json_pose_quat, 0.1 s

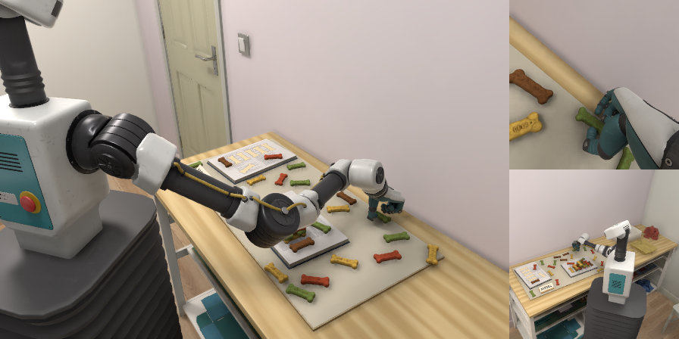R 459 -675 13, 0 0 -100, 81 -59 0, 15, tips 17 26 106, 17 68 108, 6 44 74, -10 41 66, -21 39 60. Base. Camera -521 -642 734, 81 29 -51, 31 -95 -5
{"arm": {"position": [0.459, -0.675, 0.013], "rotation": [0.001, -0.892, -0.453, 0.000], "gripper": 0.015, "thumb": [0.017, 0.026, 0.106], "index": [0.017, 0.068, 0.108], "middle": [0.006, 0.044, 0.074], "ring": [-0.010, 0.041, 0.066], "little": [-0.021, 0.039, 0.060]}, "base": [0.000, 0.000, 0.000]}

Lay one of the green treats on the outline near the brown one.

{"arm": {"position": [0.459, -0.675, 0.002], "rotation": [0.000, -0.892, -0.453, 0.000], "thumb": [0.017, 0.026, 0.107], "little": [-0.021, 0.039, 0.059]}}
